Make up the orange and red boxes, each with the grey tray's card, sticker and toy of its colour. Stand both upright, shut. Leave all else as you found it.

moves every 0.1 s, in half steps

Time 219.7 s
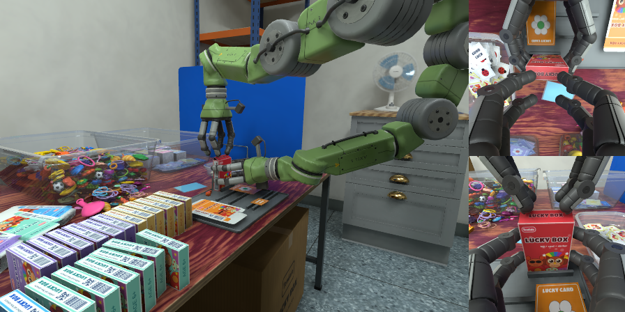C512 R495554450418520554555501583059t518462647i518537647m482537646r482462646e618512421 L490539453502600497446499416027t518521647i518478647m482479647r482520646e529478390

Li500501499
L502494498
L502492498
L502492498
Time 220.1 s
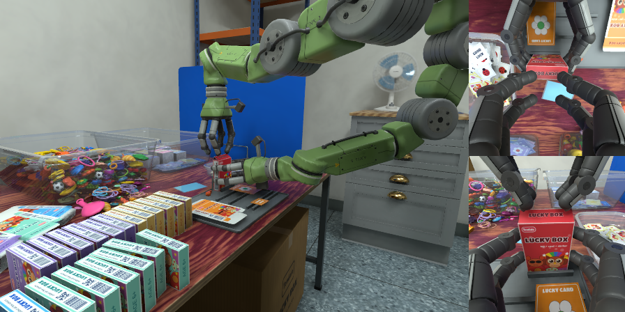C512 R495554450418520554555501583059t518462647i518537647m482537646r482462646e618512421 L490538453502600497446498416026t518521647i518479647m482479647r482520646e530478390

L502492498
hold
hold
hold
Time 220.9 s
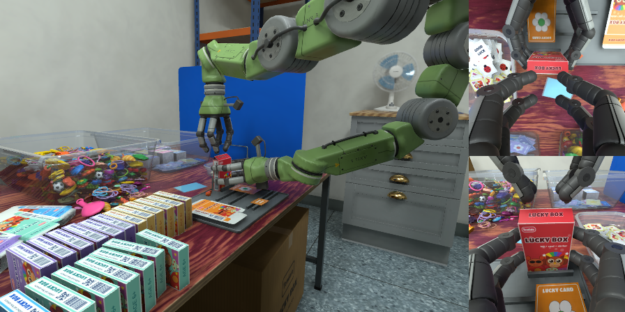C512 R495554450418520554555501583059t518462647i518537647m482537646r482462646e618512421 L489537455502600497446499416026t518521647i518479647m482479647r482520646e529476391

L486506508
L488512506
L492516502
L496516500
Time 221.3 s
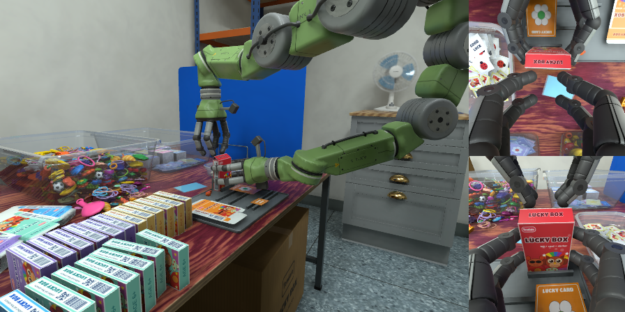C512 R495554450418520554555501583059t518462647i518537647m482537646r482462646e618512421 L486540456503600496446499416026t518521647i518479647m482479647r482520646e526475393

L500510498
L504508498
hold
hold
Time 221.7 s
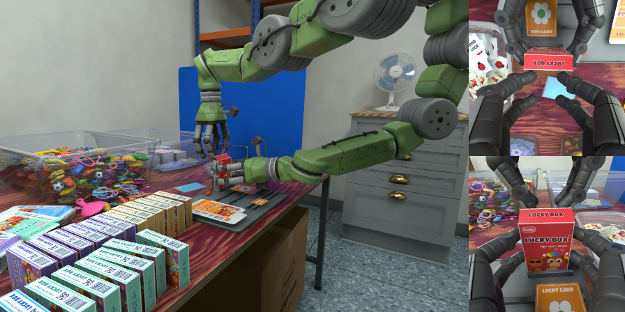C512 R495554450418520554555501583059t518462647i518537647m482537646r482462646e618512421 L486542456503600497446499416026t518521647i518479647m482479647r482520646e526475393

hold
hold
L502498496
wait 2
L502500498
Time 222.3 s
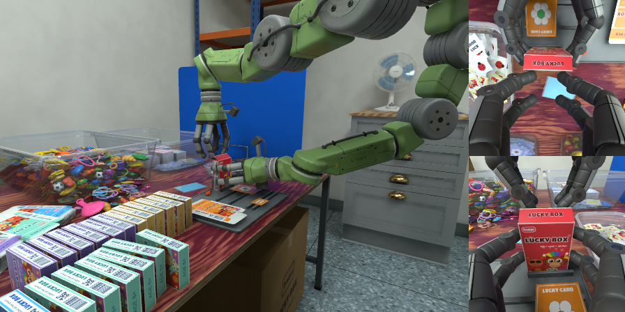C512 R495554450418520554555501583059t518462647i518537647m482537646r482462646e618512421 L486542456503600497446499416026t518521647i518479647m482479647r482520646e526476393

hold
hold
hold
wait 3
L502498498
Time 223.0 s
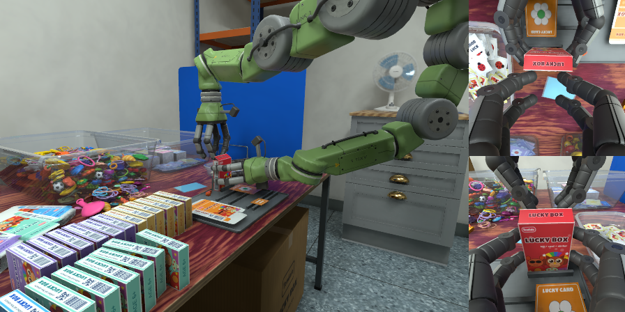C512 R495554450418520554555501583059t518462647i518537647m482537646r482462646e618512421 L487542456503600497446499416026t518521647i518479647m482479647r482520646e526476393

hold
hold
hold
hold
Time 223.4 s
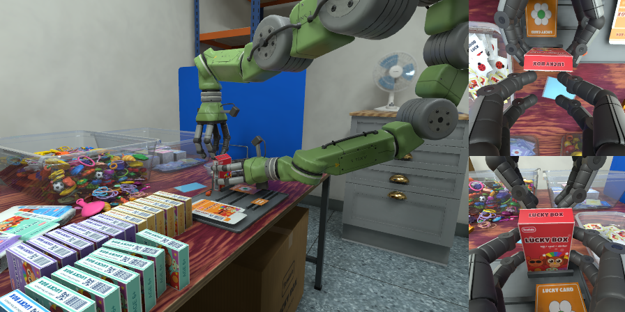C512 R495554450418520554555501583059t518462647i518537647m482537646r482462646e618512421 L487542456503600497446499416026t518521647i518479647m482479647r482520646e526476393

L502498496
hold
hold
L502500498
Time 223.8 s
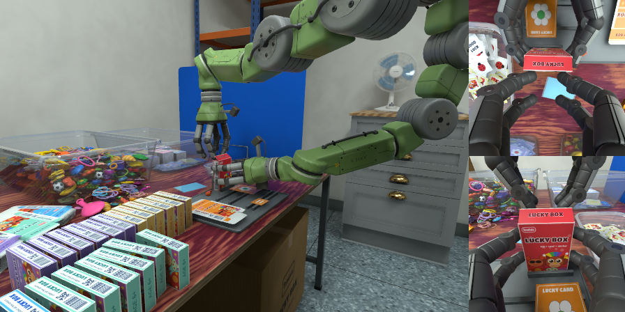C512 R495554450418520554555501583059t518462647i518537647m482537646r482462646e618512421 L487542456503600497446499416026t518521647i518479647m482479647r482520646e527476393

Lt500501500
hold
hold
Rt500502500i500498500m500498500r500502500 L500498498
Rt500499500i500499500m500499500r500501500 L498496500
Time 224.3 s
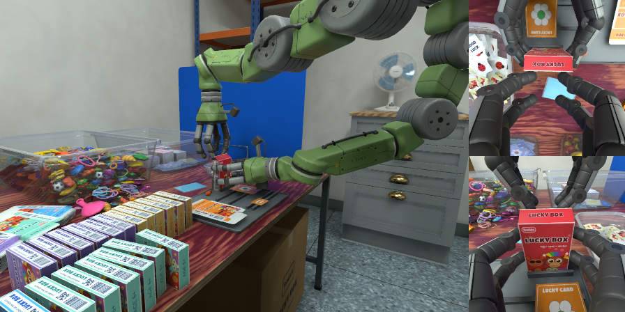C512 R495554450418520554555501583059t518462647i518537647m482537646r482462646e618512421 L487542456503600497446499416026t518521647i518479647m482479647r482520646e526476393

Ri500501500m500501500r500499500 L498494500
Rt500498500i500502500m500502500r500498500 L498490500502502500500
Rt500498500i500503500m500503500r500498500 L500484498
Rt500497500i500503500m500503500r500497500 L504482496
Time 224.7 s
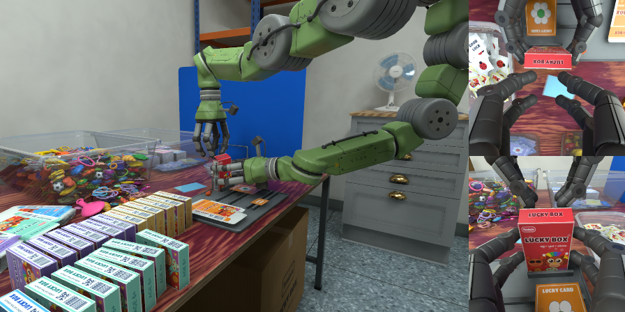C512 R495554450418520554555501583063t518460647i518539647m482539646r482461646e618512421 L486540456503600497445500417026t518521647i518479647m482479647r482520646e526475393

R502496500500494500500i500503500m500503500 L508482494
R502494500500490500500e508498500 L512484490e506508496
R504494500500488500500 L514488490e508512492
R502492500500486500500 L516496488e508510492
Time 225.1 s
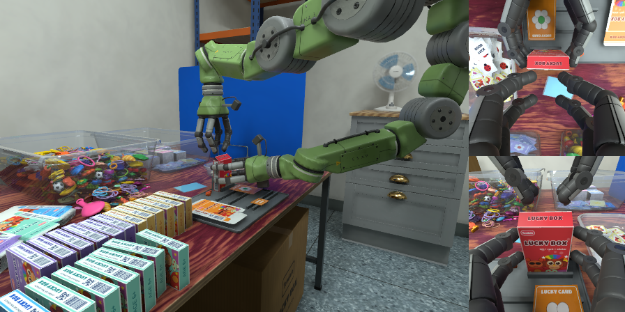C512 R495553450415520549550501586067t518458647i518542647m482542646r482458646e620511421 L488537455503600497445500417026t518521647i518479647m482479647r482520646e528477391

R504494500500486500500 L514500490e508510494
R502494498502490500500 L512502492
R502496498502494500500 L506502494
hold
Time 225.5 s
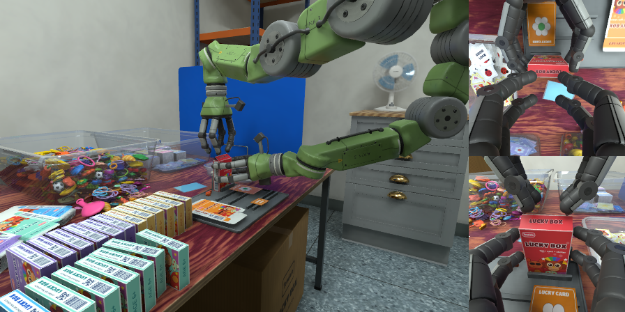C512 R496552450412520543544500590068t518458647i518542647m482542646r482458646e622511420 L490537453503600497445500417026t518521647i518479647m482479647r482520646e529479389

hold
hold
R500498500 L502502496
R498498500 L504506494
